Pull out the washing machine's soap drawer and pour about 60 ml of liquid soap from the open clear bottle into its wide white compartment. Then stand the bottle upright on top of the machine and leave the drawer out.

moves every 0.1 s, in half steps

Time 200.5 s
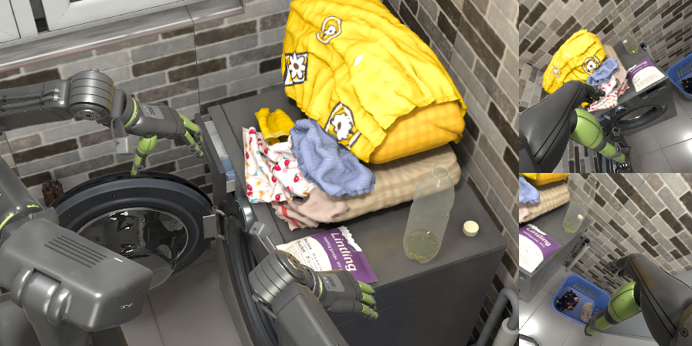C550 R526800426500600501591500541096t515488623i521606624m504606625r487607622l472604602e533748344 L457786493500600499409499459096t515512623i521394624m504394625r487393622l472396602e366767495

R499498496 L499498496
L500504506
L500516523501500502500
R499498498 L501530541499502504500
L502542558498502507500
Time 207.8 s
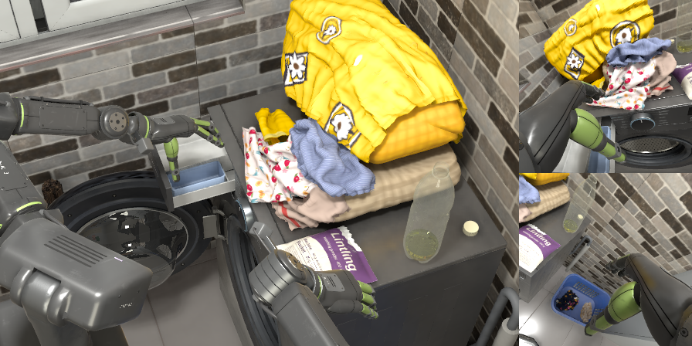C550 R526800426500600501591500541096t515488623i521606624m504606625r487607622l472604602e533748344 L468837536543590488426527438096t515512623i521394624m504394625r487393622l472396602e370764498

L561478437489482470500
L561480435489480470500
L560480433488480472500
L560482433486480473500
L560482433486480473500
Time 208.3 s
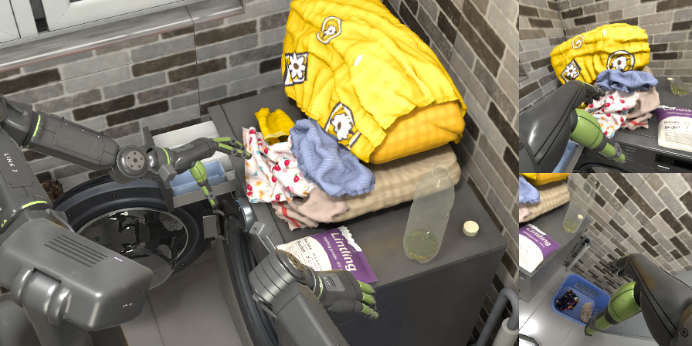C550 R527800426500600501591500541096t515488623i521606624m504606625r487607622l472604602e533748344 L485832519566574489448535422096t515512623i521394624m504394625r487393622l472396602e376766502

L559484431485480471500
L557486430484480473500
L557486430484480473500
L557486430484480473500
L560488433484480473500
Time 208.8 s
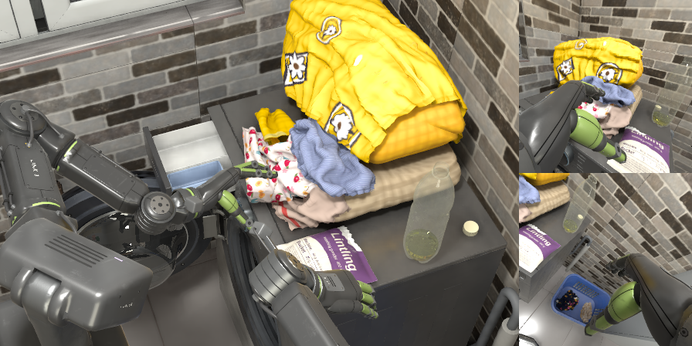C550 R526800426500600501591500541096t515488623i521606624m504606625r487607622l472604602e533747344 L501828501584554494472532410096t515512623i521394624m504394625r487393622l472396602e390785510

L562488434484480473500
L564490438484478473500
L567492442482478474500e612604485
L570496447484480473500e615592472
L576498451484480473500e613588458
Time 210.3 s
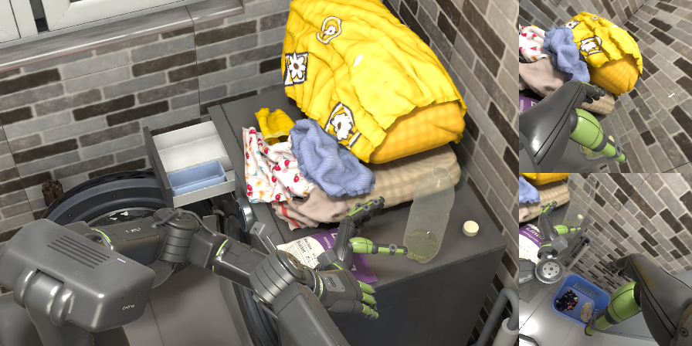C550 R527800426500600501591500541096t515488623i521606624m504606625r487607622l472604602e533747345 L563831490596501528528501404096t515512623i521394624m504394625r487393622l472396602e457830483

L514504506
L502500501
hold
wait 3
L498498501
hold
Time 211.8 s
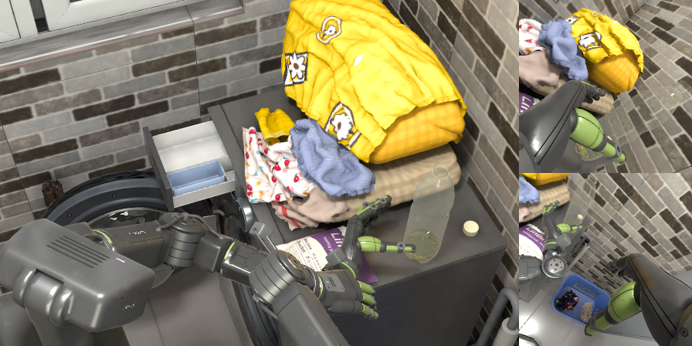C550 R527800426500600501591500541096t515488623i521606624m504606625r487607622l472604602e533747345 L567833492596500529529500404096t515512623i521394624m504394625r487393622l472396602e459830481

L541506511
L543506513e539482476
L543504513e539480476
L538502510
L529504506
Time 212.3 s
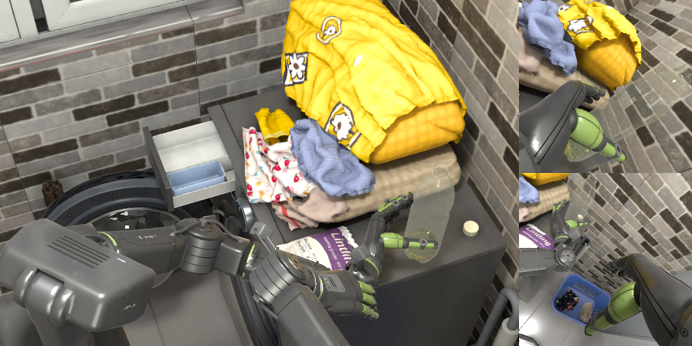C550 R527800426500600501591500541096t515488623i521606624m504606625r487607622l472604602e533747345 L579835496596499529529500404096t515512623i521394624m504394625r487393622l472396602e469826475

L521500507
L514498504498500501500
L506498500
hold
hold
Lt500496501i500505501m500505500r500505500l500503502
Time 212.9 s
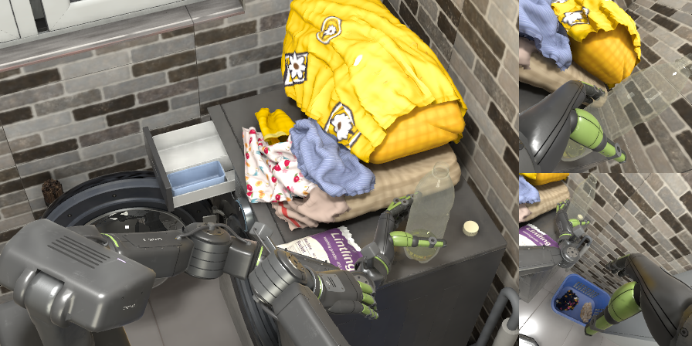C550 R527800426500600501591500541096t515488623i521606624m504606625r487607622l472604602e533747345 L582835497596500529529500404096t515512623i521394624m504394625r487393622l472396602e472825472

hold
Lt500494501i500507501m500505500r500505500l500503502
Lt500493500i500506500m500505500r500505500l500504502
Lt500494500i500505500m500505500r500505500
Lt500495500i500504500m500505500r500505500l500503501
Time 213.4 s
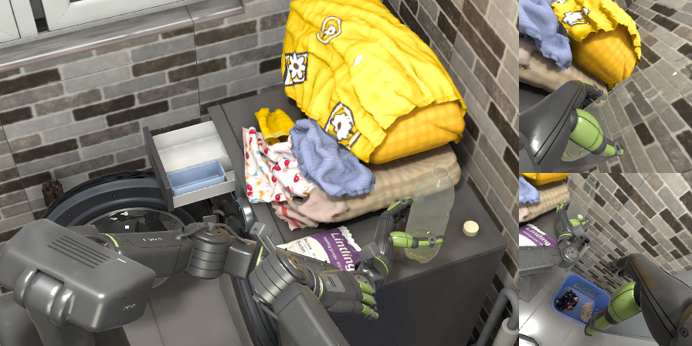C550 R527800426500600501591500541096t515488623i521606624m504606625r487607622l472604602e533747345 L582835497596500529529500404084t515503624i521405625m504402625r488402622l472401605e472825472

Lt500494500i500505500m500505500r500505500
Lt500494500m500505500r500505500
Lt500494500i500499500m500505500r500505500l501509504
Lt500494500m500505500r500505500l501515504
Lt500499500m500501500r500501500l501512503
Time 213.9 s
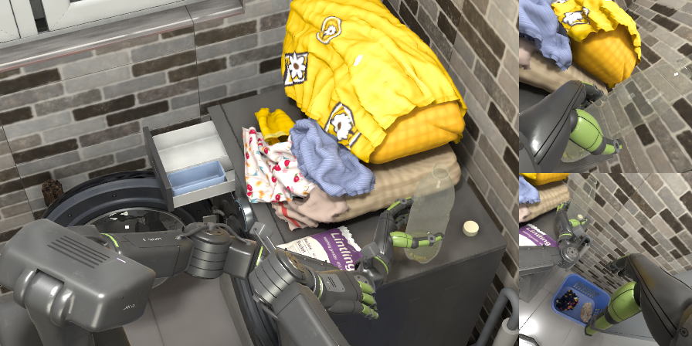C550 R527800426500600501591500541096t515488623i521606624m504606625r487607622l472604602e533747345 L582835497596500529529500404074t515496624i521406625m504408625r488408621l473411609e472825472

Lt500492500i500505500m500502500r500501500l500501500
Lt500483500i500510500m500503500r500502500l500498500
Lt500476499i500512500m500505500r500503500
Lt500479499l500501501
Lt500479498i500512500m500508499r500504500
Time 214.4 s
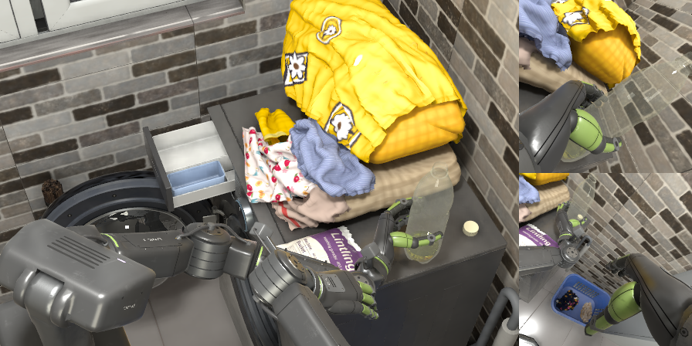C550 R527800426500600501591500541096t515488623i521606624m504606625r487607622l472604602e533747345 L582835497596500529529500404068t516492624i521410625m504409625r487409621l473411609e472825472

Lr500505500
Ll500499500
Lr500505500
L498494499
L498478499
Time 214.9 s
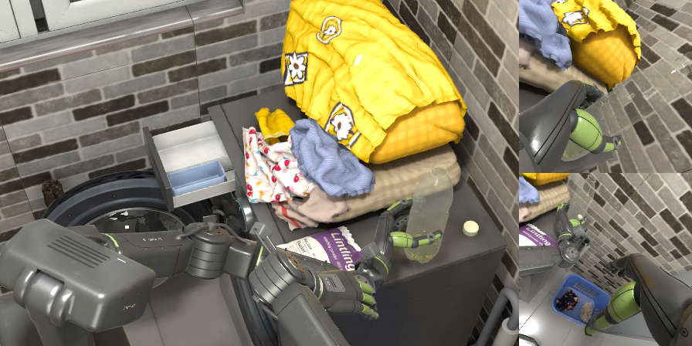C550 R527800426500600501591500541096t515488623i521606624m504606625r487607622l472604602e533747345 L582835497596500529529500404064t516490624i521412625m504411625r487411621l473411609e471824473

L496458499
L488434495e493484527
L474420489502500499500e484484538
L445428476502504501500e464496548
L417448465503506503500e444508551
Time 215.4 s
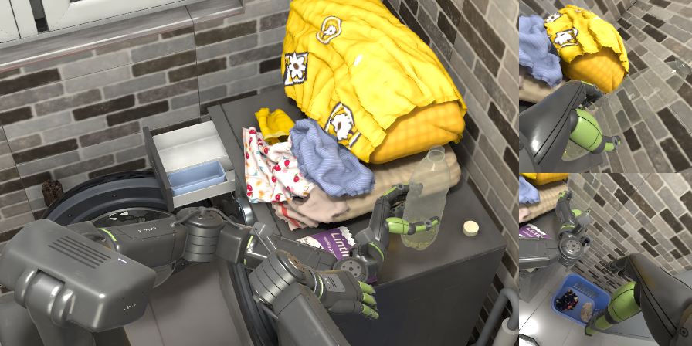C550 R527800426500600501591500541096t515488623i521606624m504606625r487607622l472604602e533747344 L576820494596501528528501404064t515490624i521412625m504412625r487411621l473411609e467822481

L403466457505506505500e436514547
L398478454505506505500e437516541
L398486454505506505500e437514535
L398492454505506503500e440512530
L397496459505504505500
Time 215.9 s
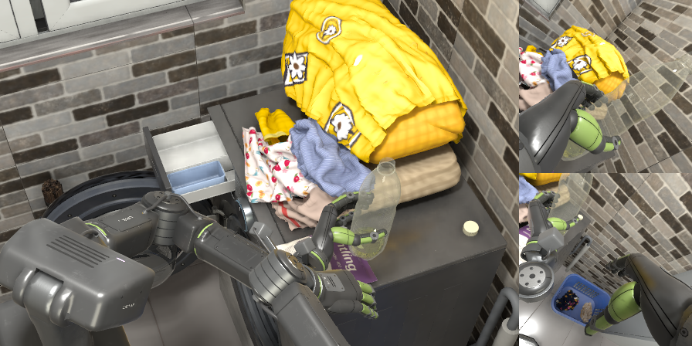C550 R526800426500600501591500541096t515488623i521606624m504606625r487607622l472604602e533747345 L549815483597505522522506403063t515490624i521412625m504412625r487411621l473411609e449826492

L393500466506504507500e432524515
L390502479509502508500e419532506
L388506492509498510500e412528504
L390510508510492512500e406520506
L395514526510490514500e402512505
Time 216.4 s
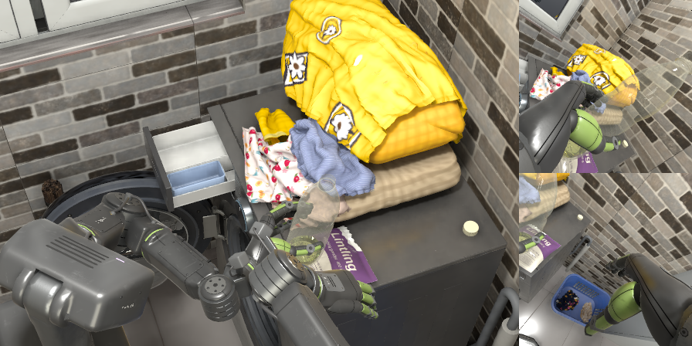C550 R526800426500600501591500541096t515488623i521606624m504606625r487607622l472604602e533747345 L519817479596512524522514403063t515490624i521412625m504412625r487411621l473411609e427832495

L402516542511486516500e401494511
L410518557511484518500
L422522568511480518500
L428524575511480518500
L433522577511480518500
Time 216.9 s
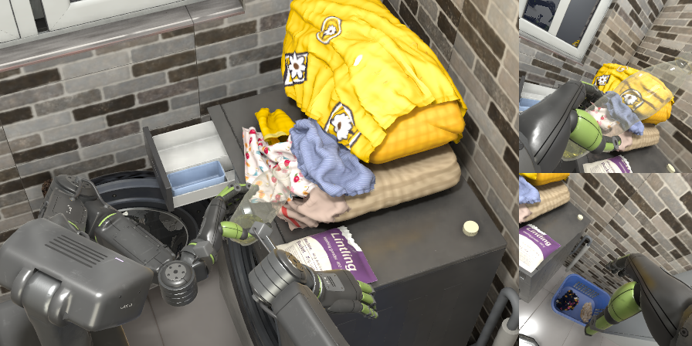C550 R526800427500600501591500541096t515488623i521606624m504606625r487607622l472604602e533747345 L496824496589525539533527409063t515490624i521412625m504412625r487411621l473411609e404823501

L433520579511482518500
L433522579510484520500
L431522580510484520500
L431520578510486520500
L433520577510488520500
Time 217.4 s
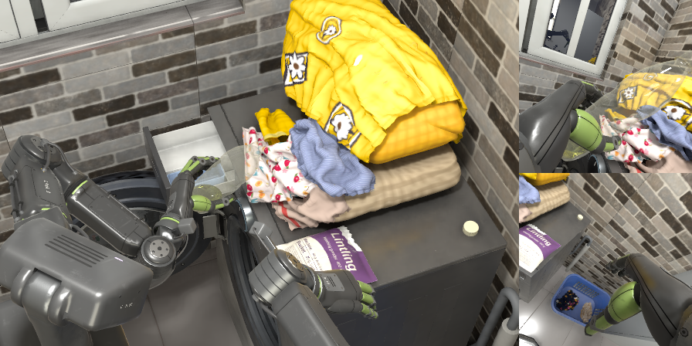C550 R526800426500600501591500541096t515488623i521606624m504606625r487607622l472604602e533747344 L477831519577535554539542418063t516490624i521412625m504412625r487412621l473411609e390801507

L431520578510490522500
L431522578508492523500
L429520578508492523500
L428520577508492523500
L428520577507494523500
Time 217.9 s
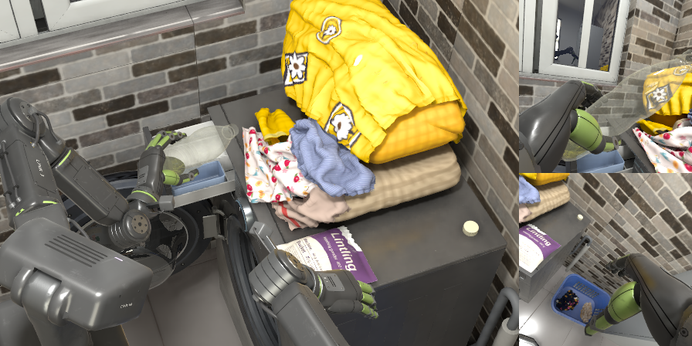C550 R526800426500600501591500541096t515488623i521606624m504606625r487607622l472604602e533747344 L458839542564544563535556425063t516490624i521412625m504412625r487412621l473411609e387780509

L428520577507496523500e497456497
L426520577507496523500e495470495
L426520575507496523500
L428518575507496525500
L428520575508498527500
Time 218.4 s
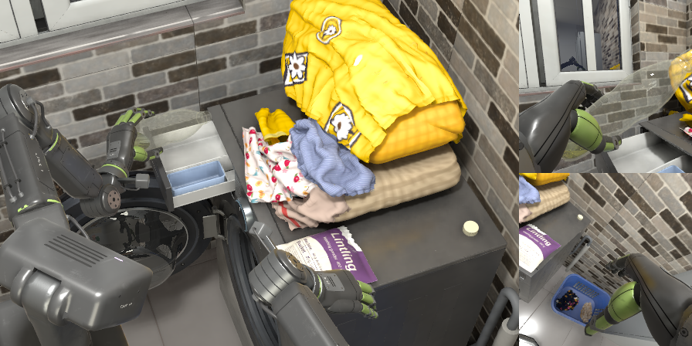C550 R526800426500600501591500541096t515488623i521606624m504606625r487607622l472604602e533748344 L438846563552553567524566429063t516490624i521412625m504412625r487412621l473411609e387772508

L428520577508498527500
L428520577508498529500
L430522574509498531500
L432522567509498533500
L451516547509498533500
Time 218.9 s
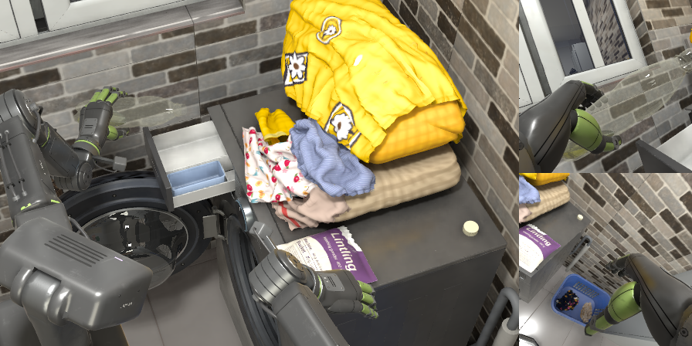C550 R526800427500600501591500541096t515488623i521606624m504606625r487607622l472604602e533748344 L418853585536559572505576435063t516490624i521412625m504412625r487412621l473411609e386776509

L472510527508500529500
L489506512507502525500t499482498i499510500m501505500r501504500
L495504504506502521500
L498500501506502515500t500478498i500512500m500507500r500503500
L498498501503502510500
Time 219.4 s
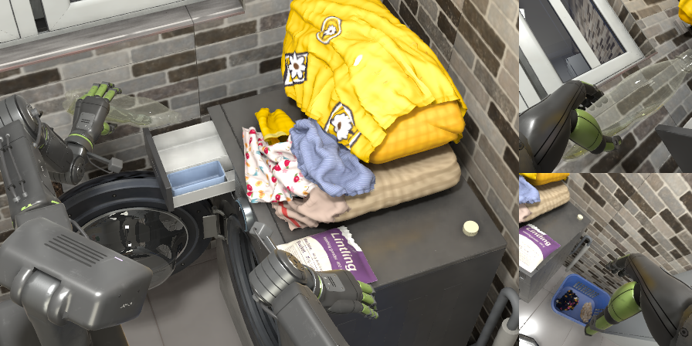C550 R527800426500600501591500541096t515488623i521606624m504606625r487607622l472604602e533748344 L414856589525561575488579440063t516491624i520412625m504412625r487412621l473411609e386779509

L498498499502500506500
hold
hold
hold
hold
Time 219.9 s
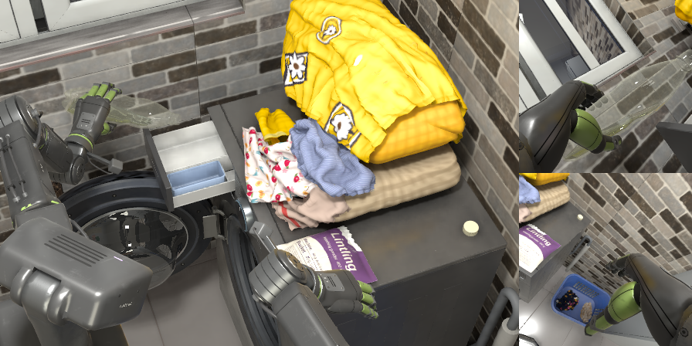C550 R526800426500600501591500541096t515488623i521606624m504606625r487607622l472604602e533748344 L414856590523562575485579440063t516490625i521413625m504413625r487412621l473411609e386779509

hold
L501494496
hold
hold
hold
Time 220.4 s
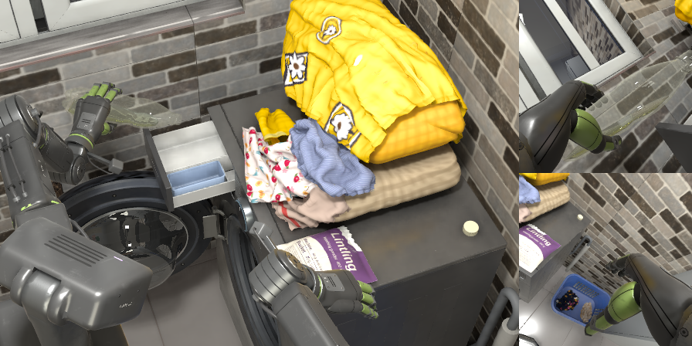C550 R526800426500600501591500541096t515488623i521606624m504606625r487607622l472604602e533748344 L414856589523562575486579440063t516490625i521413625m504413625r487412621l473411609e386779509

hold
L499494496501500504500
L501492496503500510500
L501490496504500515500
L501488498505500517500
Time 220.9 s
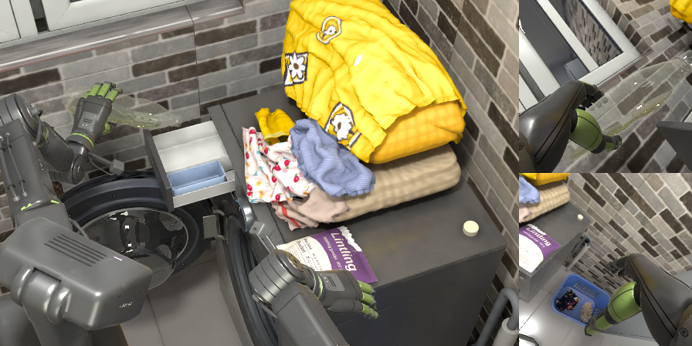C550 R526800426500600501591500541096t515488623i521606624m504606625r487607622l472604602e533748344 L414855589519562576480579441063t516490625i521413625m504413625r487412621l473411609e386778509

L501486498505500517500
L503484495504500515500
L505478495506502515500
L505476496506502515500
L505478496504500513500
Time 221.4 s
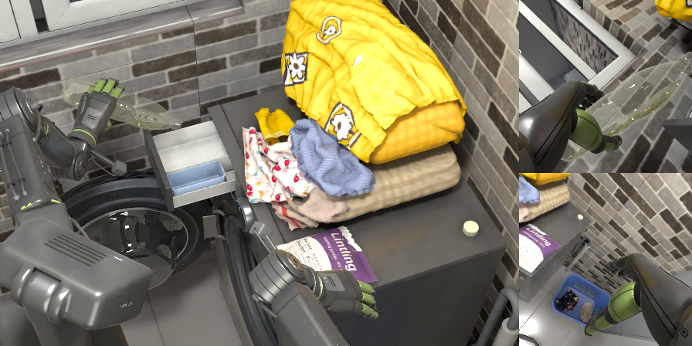C550 R526800426500600501591500541096t515488623i521606624m504606625r487607622l472604602e533748344 L415851589511560579468577445063t516490625i521413625m504413625r487412621l473411609e387774509

L503480497503500510500
L501486496502500506500
L499490496
L499492498501500502500
L501494498
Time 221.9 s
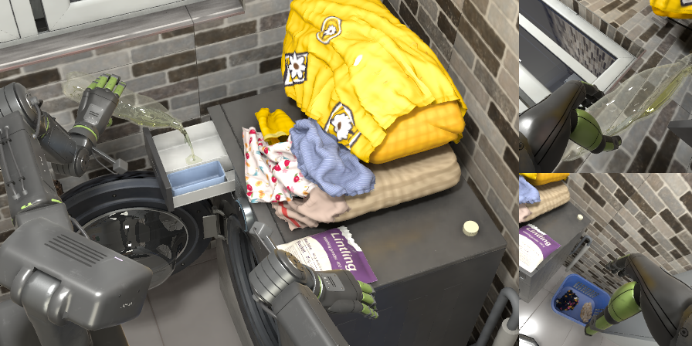C550 R526800426500600501591500541096t515488623i521606624m504606625r487607622l472604602e533748344 L415848589507560580464576446063t516490625i521413625m504413625r487412621l473411609e387771509

L501494496
L501494496502500501500
L499494496
L499494496
L499494496501500502500
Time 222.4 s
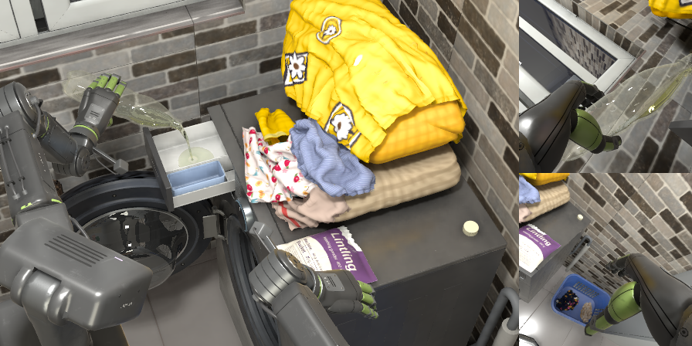C550 R526800426500600501591500541096t515488623i521606624m504606625r487607622l472604602e533748344 L416848589506559581463576447063t516490625i521413625m504413625r487412621l473411609e388770509

L501494498
L501494498
hold
L497500497499500496500
L495506497498500492500
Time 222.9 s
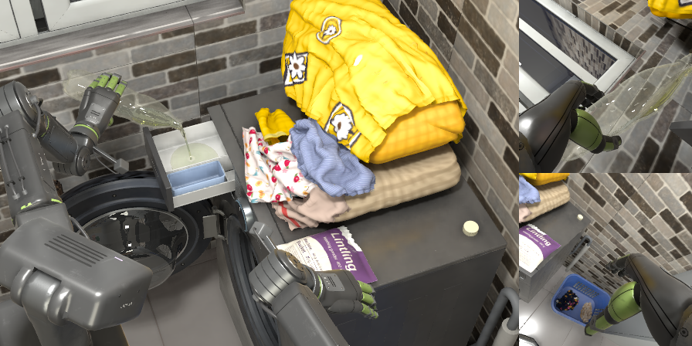C550 R526800426500600501591500541096t515488623i521606624m504606625r487607622l472604602e533748344 L416848589506559580462576447063t516490625i521413625m504413625r487412621l473411609e388770508

L493512498497500488500
L493516498496500487500
L494520500495500483500
L494522500494500479500
L494516500494500479500
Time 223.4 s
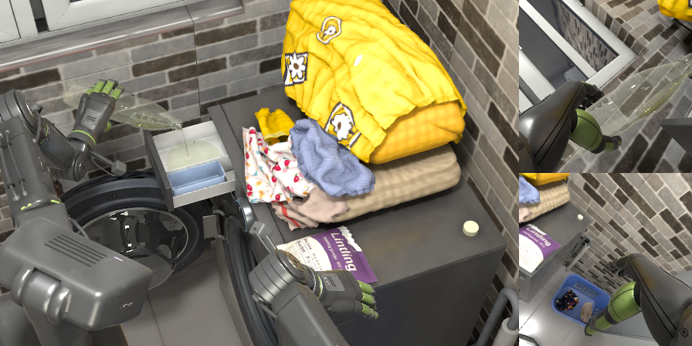C550 R526800426500600501591500541096t515488623i521606624m504606625r487607622l472604602e533748344 L415853589514561578473578444063t516490625i521413625m504413625r487412621l473411609e387776509

L495510497494500479500
L495504497493500477500
L497504497494500479500
L499502496496500487500
hold
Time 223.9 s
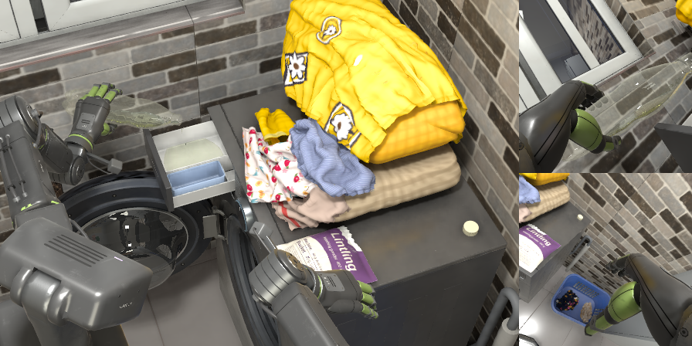C550 R526800426500600501591500541096t515488623i521606624m504606625r487607622l472604602e533748344 L414856589525562574487578439063t516490625i521413625m504413625r487412621l473411609e386779509

hold
hold
hold
hold
hold
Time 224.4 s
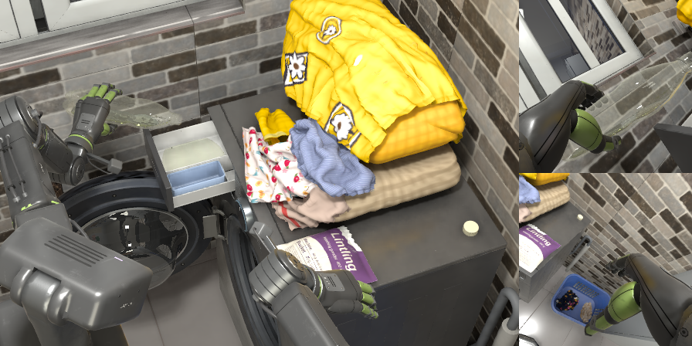C550 R526800426500600501591500541096t515488623i521606624m504606625r487607622l472604602e533748344 L414856589526562574488578439063t516490625i521413625m504413625r487412621l473411609e386779509

hold
hold
L501492496500498492500
L504488491498498484500
L516480475493498475500
